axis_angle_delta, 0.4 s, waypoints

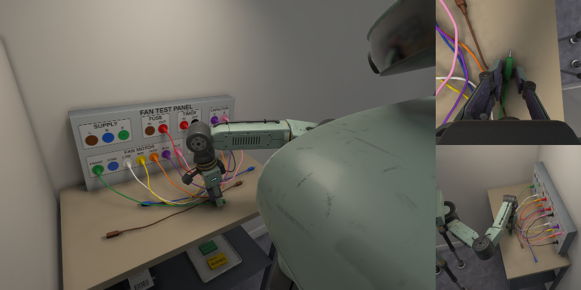R 606 -64 25, -5 -28 -96, -98 18 0, 22. Base. Camera 122 272 529, 74 -49 -46, -52 -85 7

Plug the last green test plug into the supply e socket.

position: 0.0 0.0 -0.1; gripper: 0.0
base: 0.0 0.0 0.0
